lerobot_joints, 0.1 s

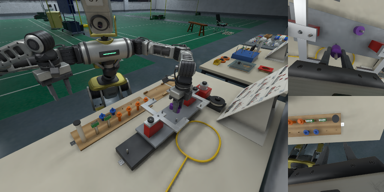R joints 104 68 -76 123 -70 109 34, 329 -268 242, 0 0 -100, 42 -91 0, 46. L joints 90 34 -83 77 -91 97 -122, 529 194 139, -1 -1 -100, -27 96 0, 31. Torso joints 340. Base. Camera 879 -180 559, -72 38 -58, 47 88 1
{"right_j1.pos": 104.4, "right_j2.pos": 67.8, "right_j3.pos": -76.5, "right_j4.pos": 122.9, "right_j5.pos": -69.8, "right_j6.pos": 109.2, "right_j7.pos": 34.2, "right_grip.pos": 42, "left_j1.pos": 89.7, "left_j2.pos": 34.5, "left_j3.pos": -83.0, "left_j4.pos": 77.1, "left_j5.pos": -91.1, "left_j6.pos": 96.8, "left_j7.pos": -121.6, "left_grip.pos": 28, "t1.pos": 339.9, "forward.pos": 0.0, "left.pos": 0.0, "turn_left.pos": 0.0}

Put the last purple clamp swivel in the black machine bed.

{"right_j1.pos": 104.4, "right_j2.pos": 67.9, "right_j3.pos": -76.5, "right_j4.pos": 122.9, "right_j5.pos": -69.8, "right_j6.pos": 109.1, "right_j7.pos": 34.2, "right_grip.pos": 42, "left_j1.pos": 86.9, "left_j2.pos": 34.3, "left_j3.pos": -84.2, "left_j4.pos": 75.9, "left_j5.pos": -93.5, "left_j6.pos": 93.1, "left_j7.pos": -123.3, "left_grip.pos": 0, "t1.pos": 340.0, "forward.pos": -0.1, "left.pos": 0.0, "turn_left.pos": 0.0}
